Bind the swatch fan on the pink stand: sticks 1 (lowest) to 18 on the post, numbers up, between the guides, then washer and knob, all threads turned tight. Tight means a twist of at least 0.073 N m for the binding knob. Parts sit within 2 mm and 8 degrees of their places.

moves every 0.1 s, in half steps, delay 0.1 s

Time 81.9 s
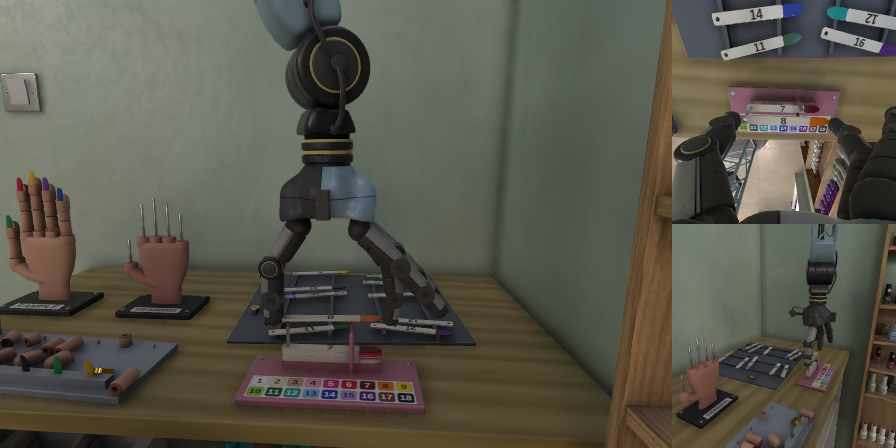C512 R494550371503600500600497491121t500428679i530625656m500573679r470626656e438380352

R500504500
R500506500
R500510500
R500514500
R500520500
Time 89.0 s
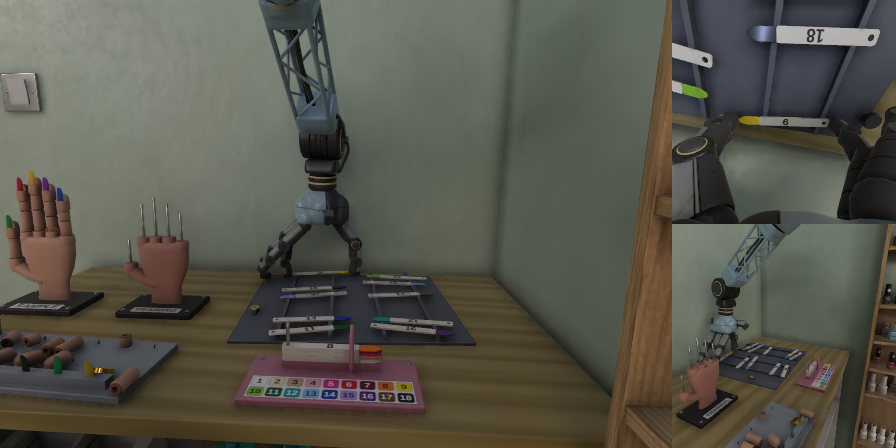C512 R489566468498600508401499488124t500425678i530626656m500573679r470624658e466429371

Rm500495501r500502498
Rt500507502
hold
hold
R500484492
R500464480t500505501
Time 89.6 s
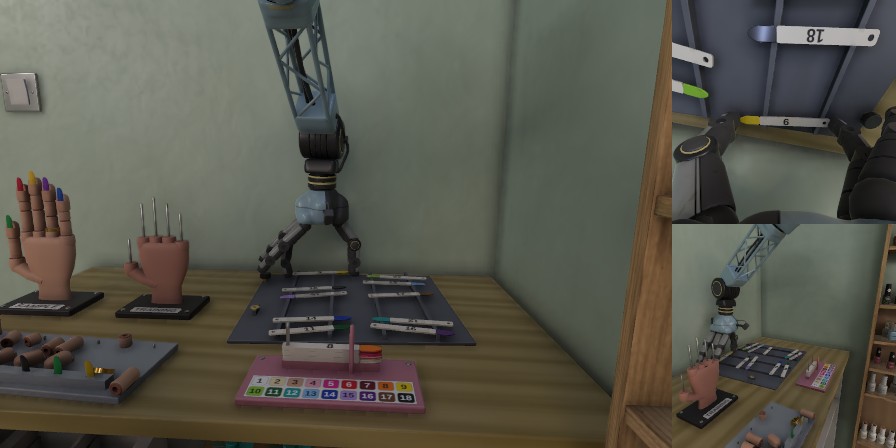C512 R489566468499600508401500488122t500427679i530626656m500572679r470626656e466429371

R504448454
R506446430500502500500m500494501
R508454408500504500500
R508460396500506502500
R508470390500508502500
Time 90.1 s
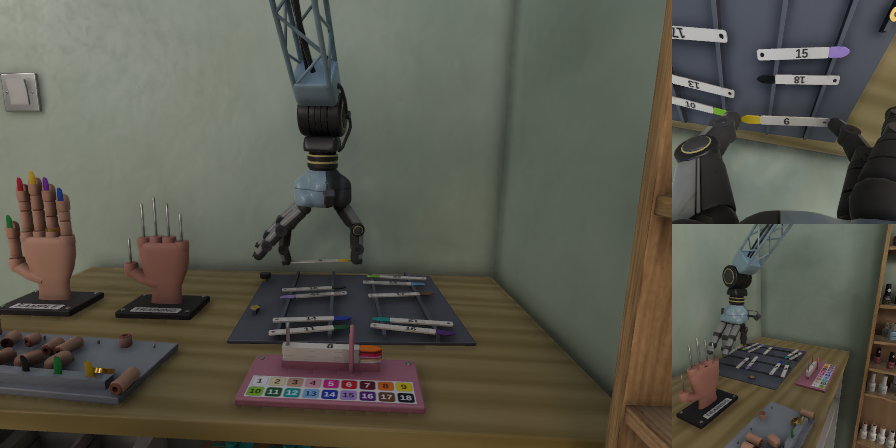C512 R489554452499600509401500490121t500428679i530626656m500573679r470626656e467414361

R510474388498508502500
R508480388498508500500
R508482388498508500500
R508486388498508502500
R508488388498508502500
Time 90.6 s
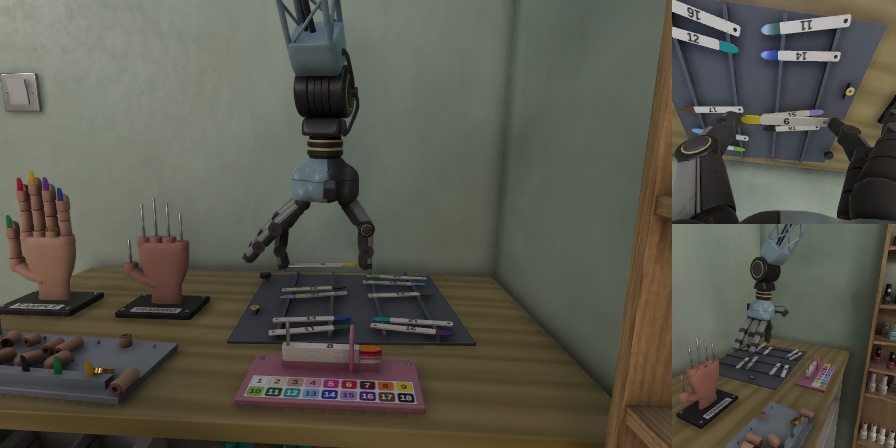C512 R492548423500600509400500497121t500428679i530626656m500573679r470626656e467396343

R510492388498508502500
R508494388498510500500
R508496388500510500500
R508498388500508500500
R508502392498506502500
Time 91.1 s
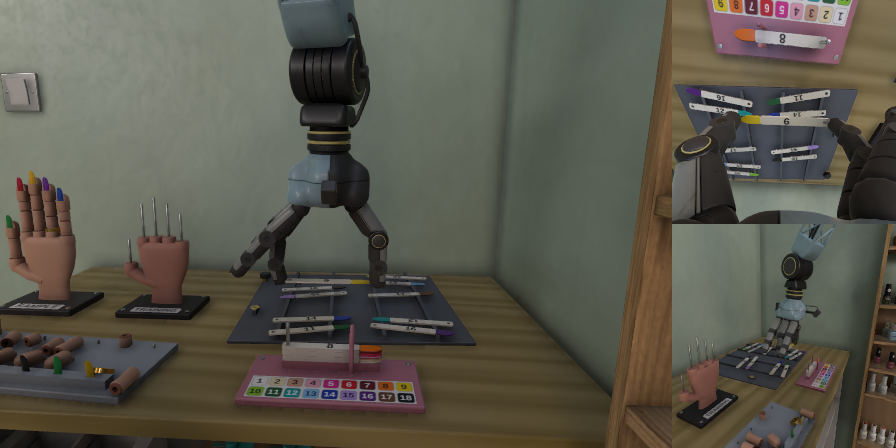C512 R494546394500600510400500505121t500428679i530626656m500573679r470626656e466385326

R508506404498506502500
R506508422
R504510440
R502512464
R502512482
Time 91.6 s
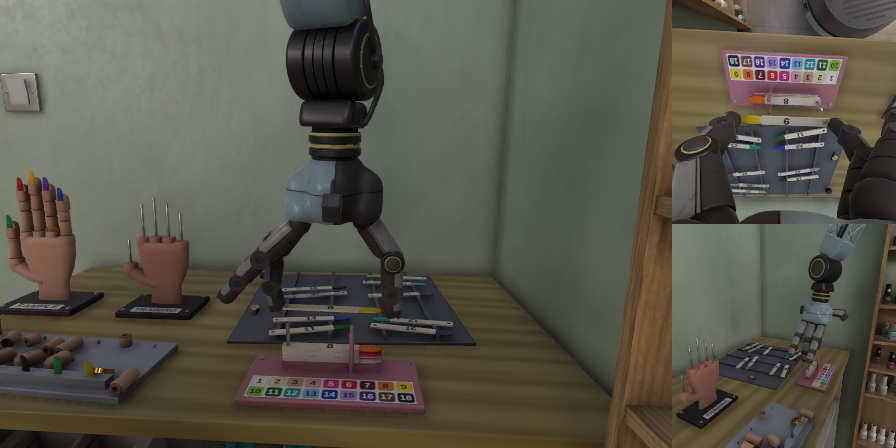C512 R495549372500600509400499509121t500428679i530626656m500573679r470626656e467380313

hold
R500502498
hold
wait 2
R498502500
R498506500500502500500
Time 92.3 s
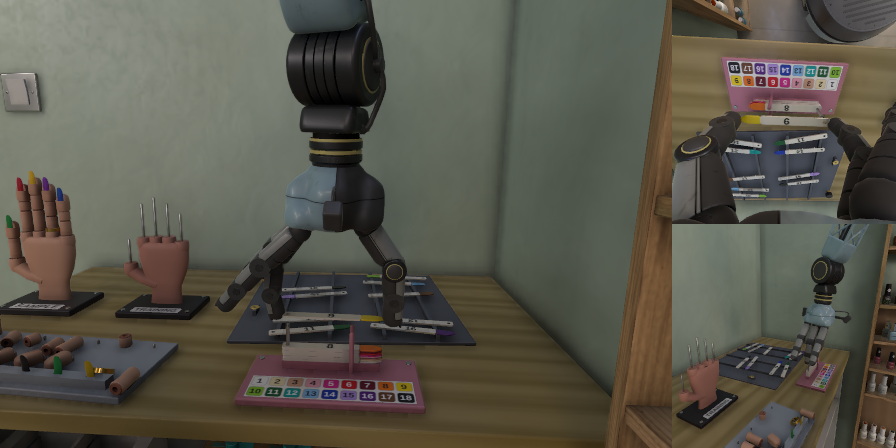C512 R495549371500600509400499509121t500428679i530626656m500573679r470626656e468381313

R498510500
R500512500
R500514500
R500514500
R498518500
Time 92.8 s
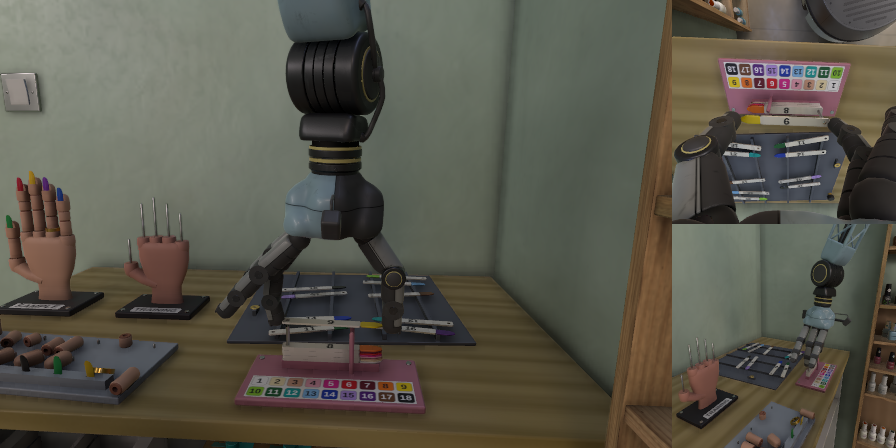C512 R495552371500600509400499509121t500428679i530626656m500573679r470626656e469382315

R498524500
R500528500
R500528500
R500520500
R500510500
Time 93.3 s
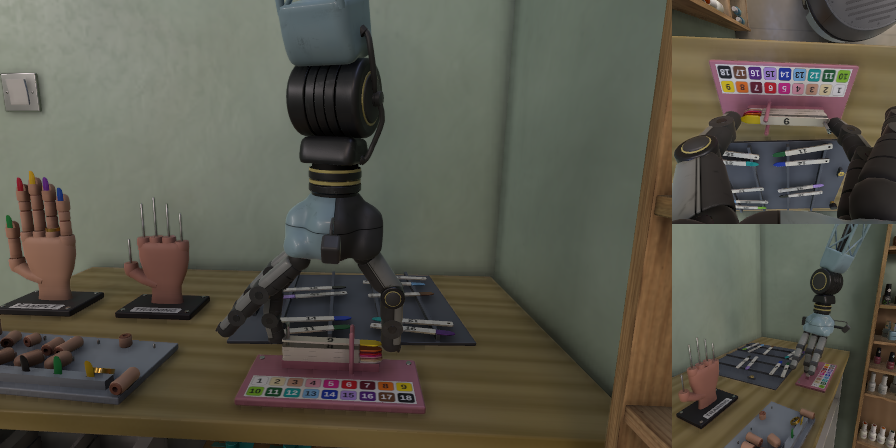C512 R495558371499600509400499509121t500428679i530626656m500573679r470626656e471386319

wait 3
Rt500502500m500497500
Rt500501500m500500501
Rt500499500m500501500
hold
Rt500498500m500501500
Rt500498500
Rt500496500m500503500
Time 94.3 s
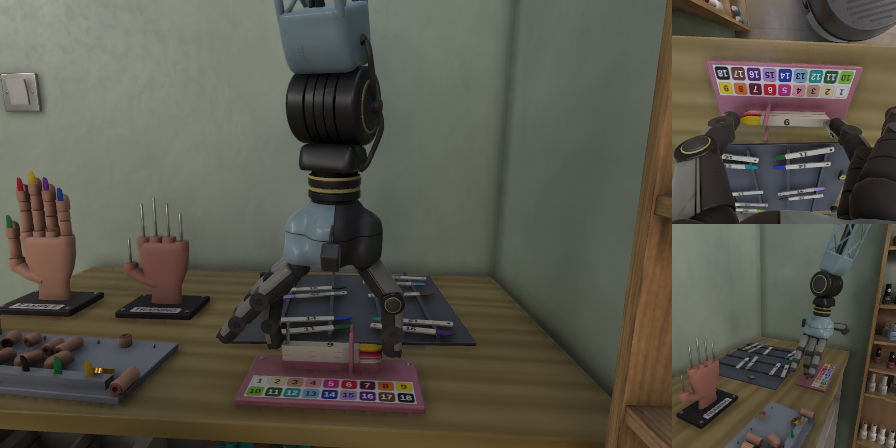C512 R495560371500600509400499509126t500425679i530626656m500575679r470626656e472387319

Rt500495499m500503500
Rt500495498i500499501m500503499r500499501
Rt500496498
Rt500497498m500502499
hold
Rt500498499
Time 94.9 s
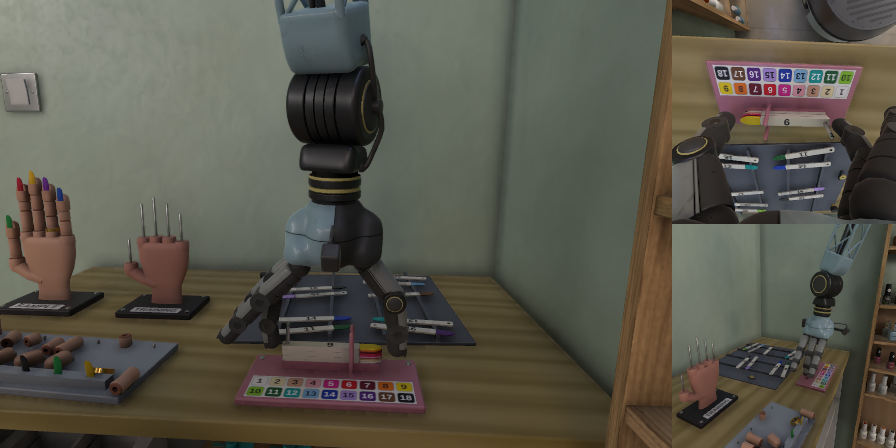C512 R495560371500600509400499509136t500420677i530625656m500579678r470625656e472387319

hold
hold
R504488512t500501500m500498501
R510476528t500505501i500497503m500493502r500497503
R520472554t500502500i500500501m500498500r500500501
R528480576498500500500m500498500
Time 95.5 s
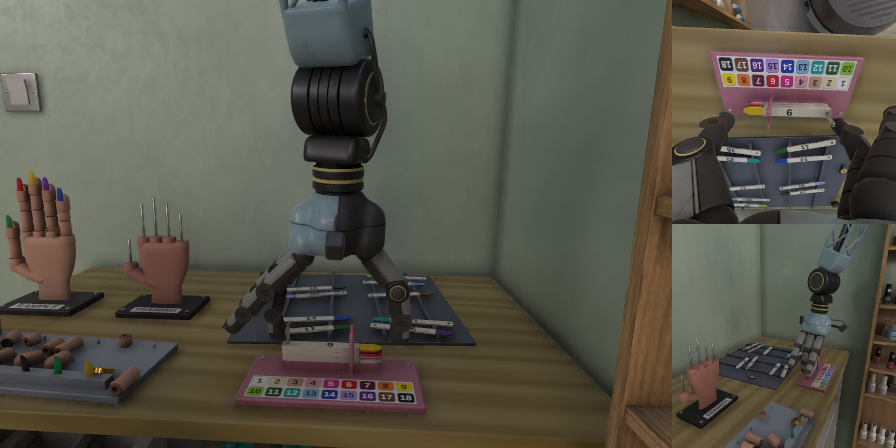C512 R496557375500600509400499509132t500421677i530624657m500576679r470624658e471386319

R534488592498502500500t500504501i500497502m500495501r500497503
R536492598496502500500t500499500i500500499m500501500r500500499
R538494600496502500500t500499499i500503497m500502499r500501499
R538498600i500503497
R538500600498504498500m500502499
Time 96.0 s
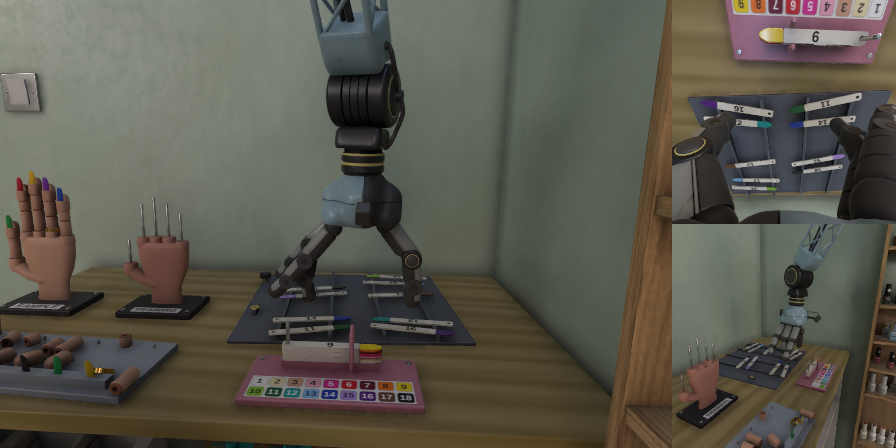C512 R506554399499600506401498511131t500421676i530620661m500576679r470624657e473393329

R538500600498504498500i500503497
R538502600498502500500i500506495
R540504598498502500500
R538504598496502498500i500505496
R536506602498502498500i500503497
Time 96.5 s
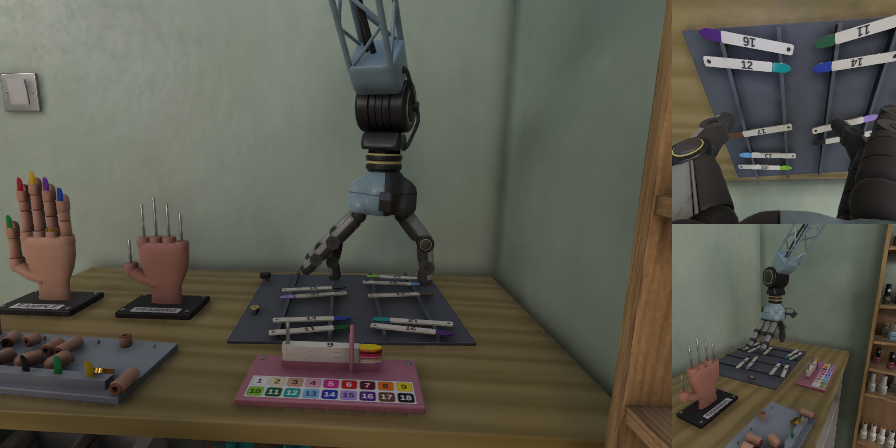C512 R516554425499600503401498513133t500421676i530623659m500577678r470624657e477407343

R536510600498504498500
R540512596498504500500
R536512594
R532514586500500498500
R526516568
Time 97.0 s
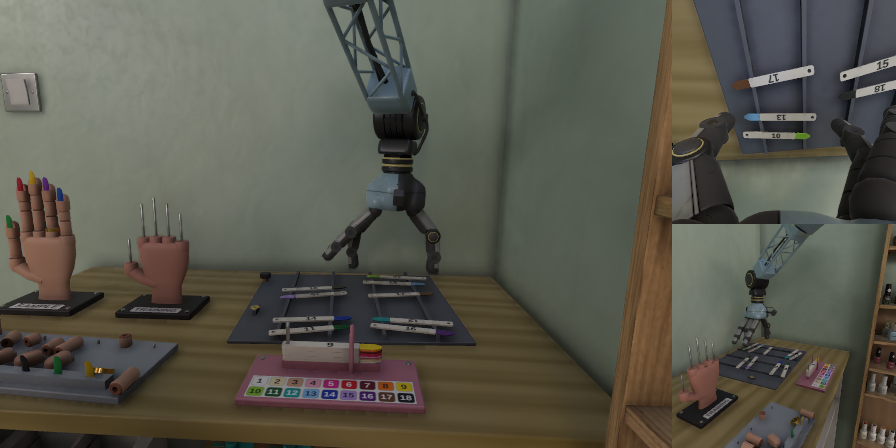C512 R526557452498600500401498515133t500421676i530625657m500577678r470624657e477434363

R518518550500502498500
R512516530
R508514514
R502506506
R500502502
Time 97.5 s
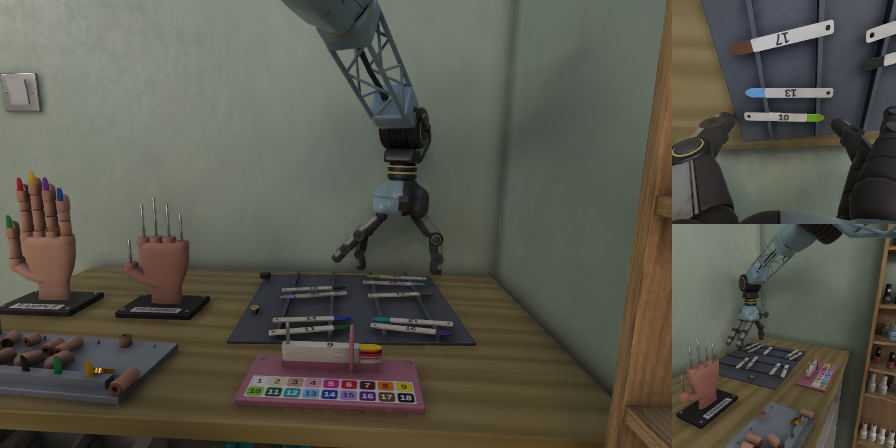C512 R529561459499600499401499516133t500421676i530625657m500577678r470624657e475445369

hold
hold
R498508502500498500500
R496516504502498498500
R494524504
R498520502
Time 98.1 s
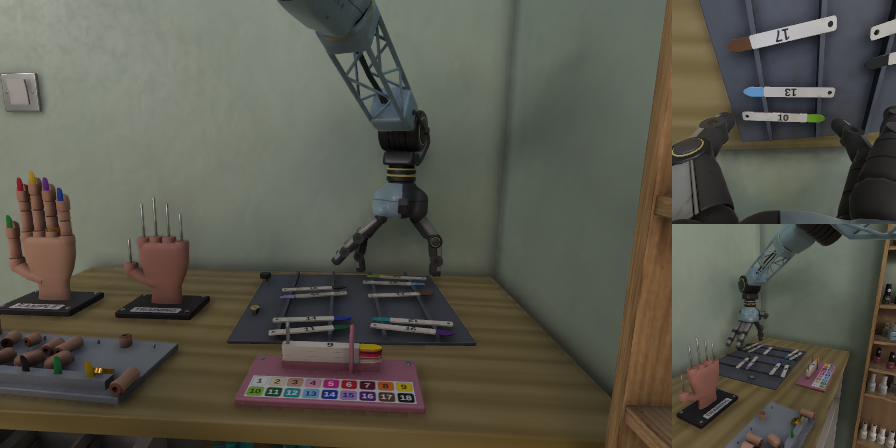C512 R529563460499600500401499515133t500421676i530625657m500577678r470624657e475446369

R500514500
R500508500
R500502500
hold
hold
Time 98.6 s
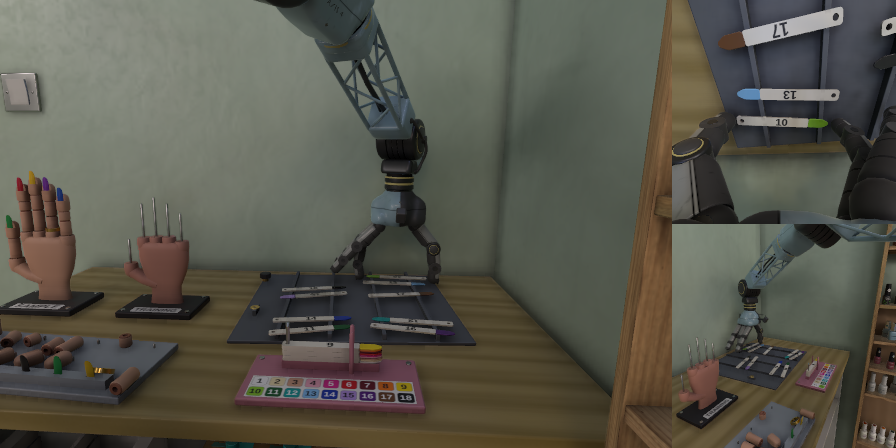C512 R529566460500600501401500515133t500421676i530625657m500577678r470624657e475448370

hold
Rt500503501i500501499m500496501r500501499
Rt500507502m500495501
Ri500501499m500495501
Rt500507502m500495501r500501499
Rt500507502m500495501r500501499
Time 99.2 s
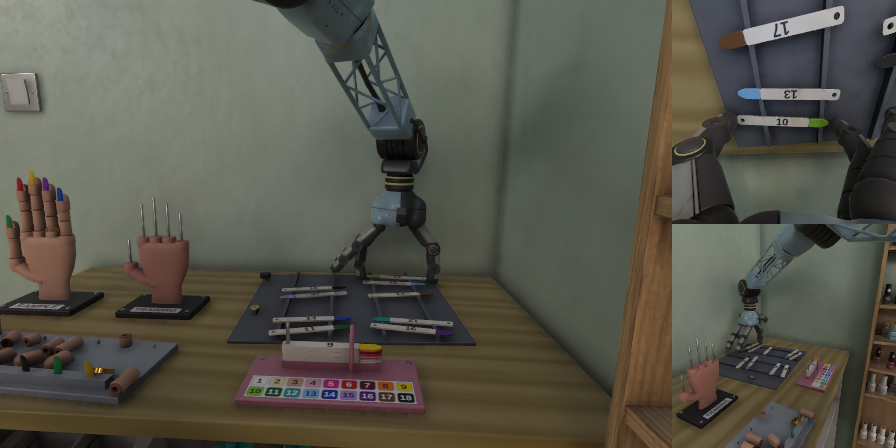C512 R529566460500600501401500515124t500425677i530626656m500573679r470625656e475448370

hold
Rt500507502
hold
hold
R496484492
R492464482500504502500
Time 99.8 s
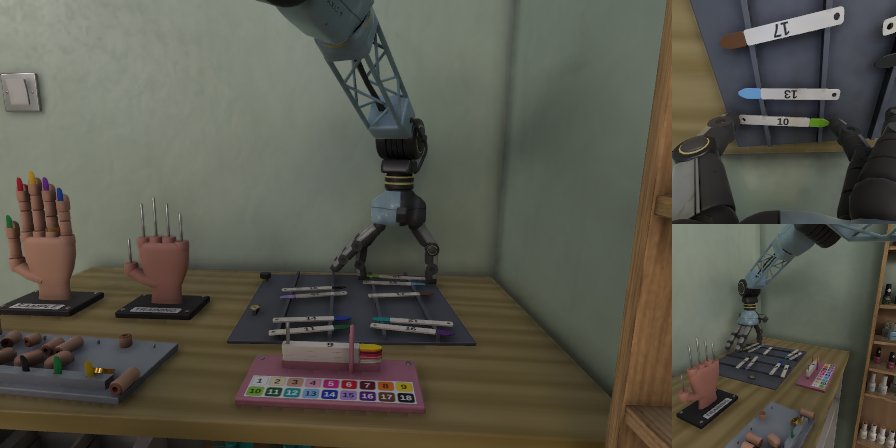C512 R529566460500600501401500515122t500427678i530626656m500572679r470626656e475448370

R484448458500526502500t500506501m500494501e506422466
R476448436500552500500e500398458
R470454422500572500500
R468464416500584500500
R466472414498590502500
